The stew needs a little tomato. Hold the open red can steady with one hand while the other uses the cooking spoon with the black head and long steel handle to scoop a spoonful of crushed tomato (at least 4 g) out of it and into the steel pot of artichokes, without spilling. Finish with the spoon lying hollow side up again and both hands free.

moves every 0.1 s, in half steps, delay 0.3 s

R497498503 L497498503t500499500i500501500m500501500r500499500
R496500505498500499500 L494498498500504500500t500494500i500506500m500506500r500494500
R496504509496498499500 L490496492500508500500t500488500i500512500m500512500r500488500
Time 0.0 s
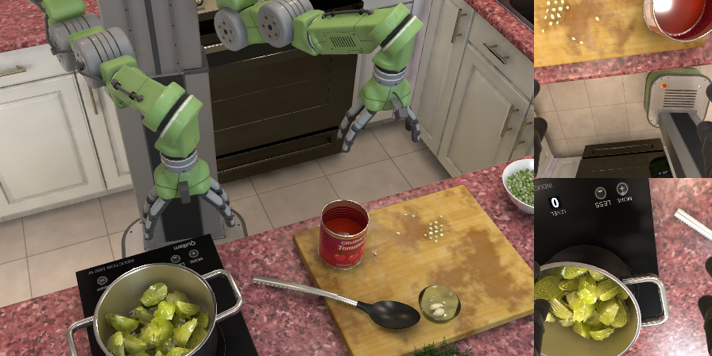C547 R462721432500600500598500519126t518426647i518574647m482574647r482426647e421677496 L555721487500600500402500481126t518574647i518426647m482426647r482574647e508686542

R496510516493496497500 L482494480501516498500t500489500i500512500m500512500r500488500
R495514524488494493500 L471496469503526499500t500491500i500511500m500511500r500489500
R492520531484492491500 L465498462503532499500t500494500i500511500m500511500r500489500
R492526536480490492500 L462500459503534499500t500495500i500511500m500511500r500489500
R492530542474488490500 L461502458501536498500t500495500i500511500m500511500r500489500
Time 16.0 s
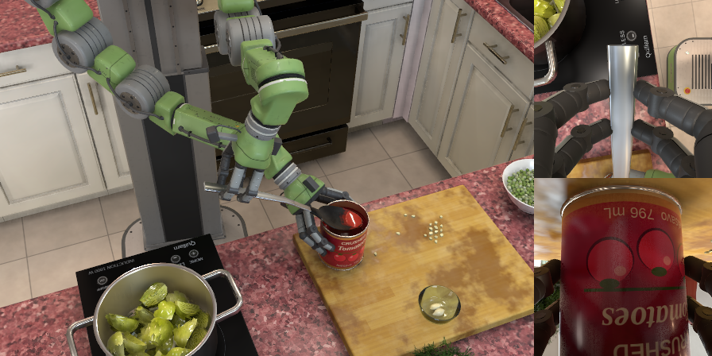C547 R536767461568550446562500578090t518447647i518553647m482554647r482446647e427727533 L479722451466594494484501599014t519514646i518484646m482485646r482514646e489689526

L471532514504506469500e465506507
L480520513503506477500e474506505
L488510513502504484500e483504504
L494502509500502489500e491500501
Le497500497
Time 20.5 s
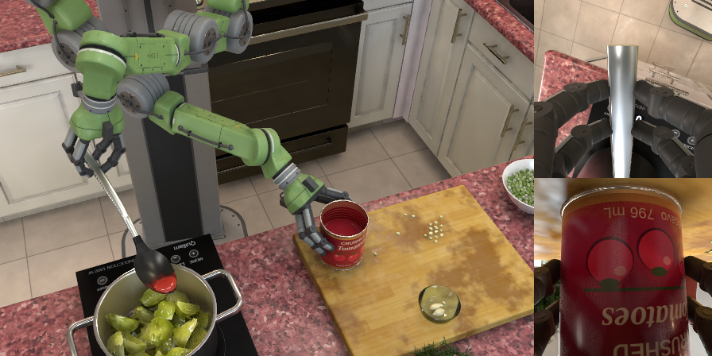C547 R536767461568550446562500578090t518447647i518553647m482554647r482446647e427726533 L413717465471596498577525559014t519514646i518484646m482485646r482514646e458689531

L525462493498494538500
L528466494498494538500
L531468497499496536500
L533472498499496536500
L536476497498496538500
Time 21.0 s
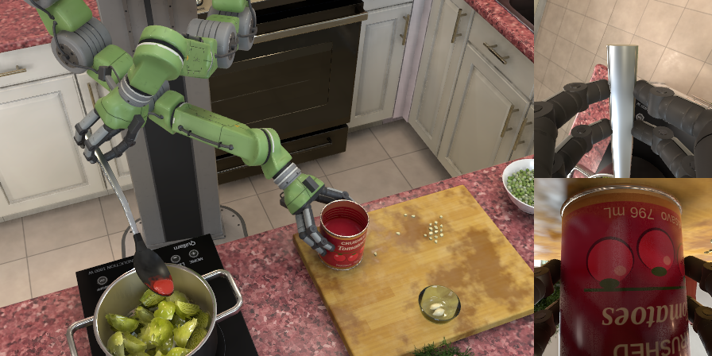C547 R536767461568550446562500578090t518447647i518553647m482554647r482447647e427726533 L419705463439579495560550563014t519514646i518484646m482485646r482514646e468694531

L538480498498496538500
L539484499496494537500
L540488501497494535500
L542492504497496535500
L540496503496496537500
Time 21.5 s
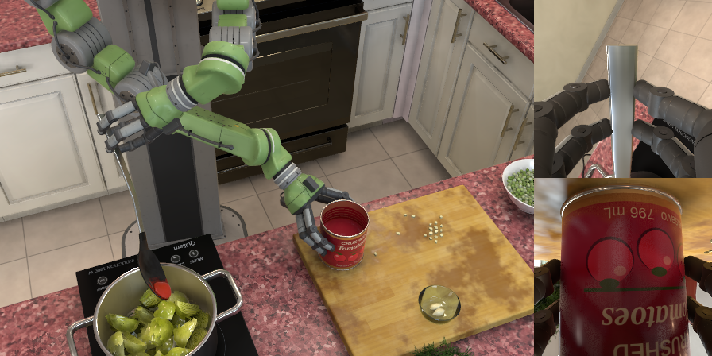C547 R536767461568550446562500578090t518447647i518553647m482554647r482447647e427726533 L428698461416553491536568564014t519514646i518484646m482485646r482514646e479700535

L540502503496494537500
L540504503496494537500
L537508504495494535500
L533508504494496530500
L522508504497498523500
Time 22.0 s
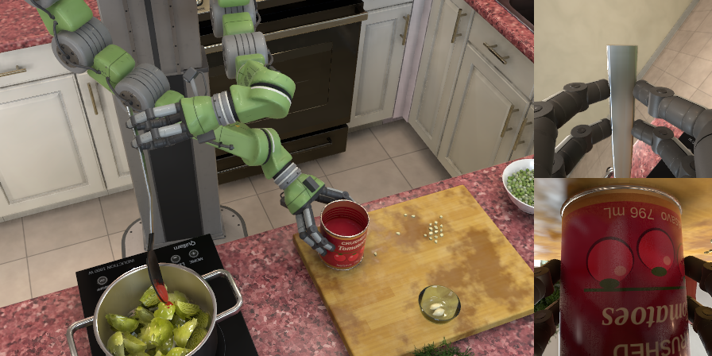C547 R536767461568550446562500578090t518447647i518553647m482554647r482446647e427726533 L440696461403520484506578563014t519514646i518484646m482485646r482514646e485709541

L511506504499498514500
hold
hold
hold
hold
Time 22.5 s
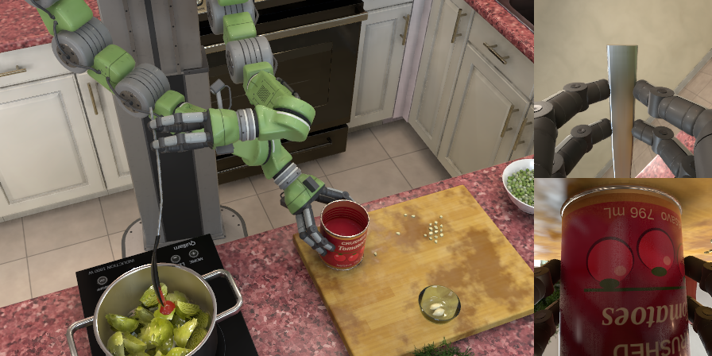C547 R537767461568550446562500578090t518447647i518553647m482554647r482447647e427726533 L448697461402498481487578561014t519514646i518484646m482485646r482514646e488715546

hold
L495498502
hold
hold
hold
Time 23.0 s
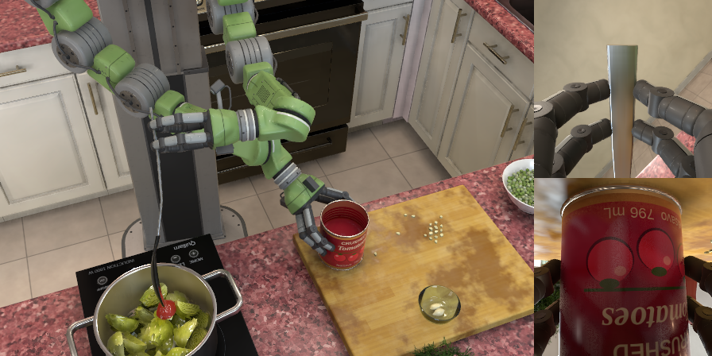C547 R536767461568550446562500578090t518447647i518553647m482554647r482446647e427726533 L448697461402498481487578561014t519514646i518484646m482485646r482514646e488715546

hold
hold
hold
hold
hold
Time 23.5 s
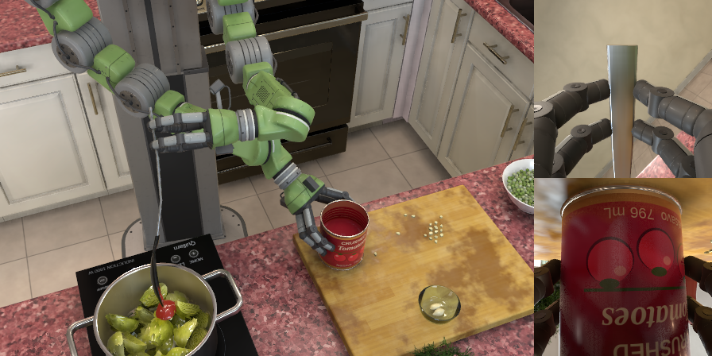C547 R536767461568550446562500578090t518447647i518553647m482554647r482446647e427726533 L447697461402498481487578561014t519514646i518484646m482485646r482514646e487715546

hold
hold
hold
L491496501498500495500
Rt500505502i500490502m500490502r500511502 L485492500498502488500
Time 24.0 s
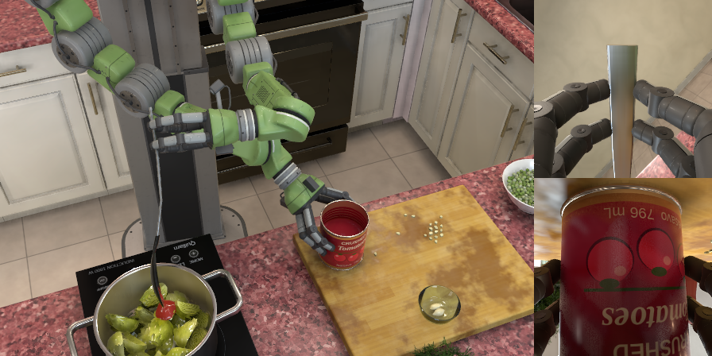C547 R536767461568550446562500578090t518447647i518553647m482554647r482446647e427726533 L447697461402498481487578561014t519514646i518484646m482485646r482514646e487715546

Rt500493503i500506503m500506503r500494503 L476486501500504478500
R494498504t500481500i500519500m500518500r500482500 L468482500499504470500
R487498510t500481499i500521498m500520498r500480498 L463482500499504465500e493478469
R478494517m500514497 L466486499500506463500e491478464
R457490532t500495499i500506499m500505499r500494499 L466490499500506461500
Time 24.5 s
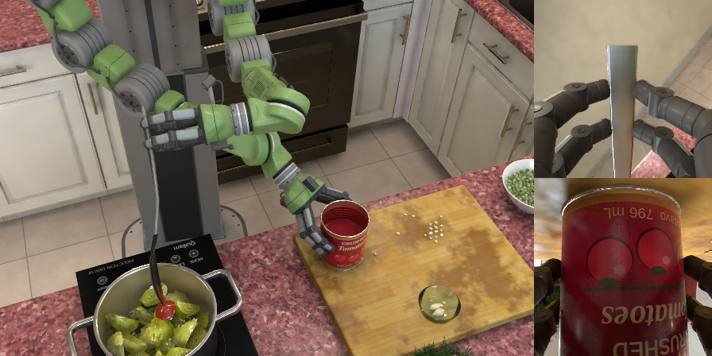C547 R536767461568550446562500578096t518444649i518556649m482557649r482444649e427726533 L444696461402510483497579561014t519514646i518484646m482485646r482514646e487713544

R437490544t500498499 L467494502500504461500t499471484i501543472m501543471r501458471e484474464
R423490547500504500500 L469498503500504461500
R415486541500506500500 L470502501500506463500
R406486529502508501500 L473508502500506461500
R405486518501510503500 L478512502500506461500
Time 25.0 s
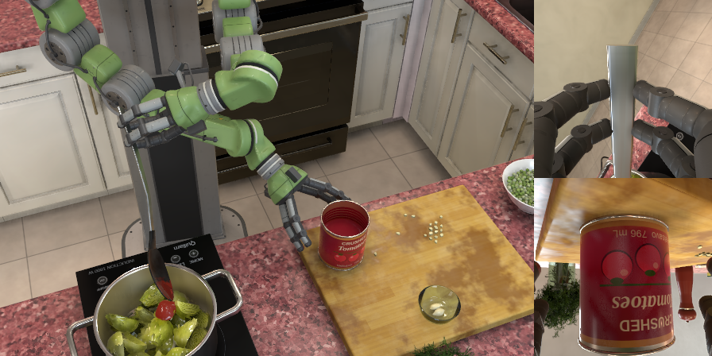C547 R525766469567550446563500578126t518426647i518575647m482574647r482426647e417731539 L436695461411543488528574561014t518514646i518484646m482485646r482514646e484706536

R405484507501510503500 L480514501499506461500
R403482500503510503500 L484518502498504462500
R403480494503512503500 L488522504500504463500
R404478492501512503500 L490526503500506461500
R402478491501512503500 L497530503500504463500
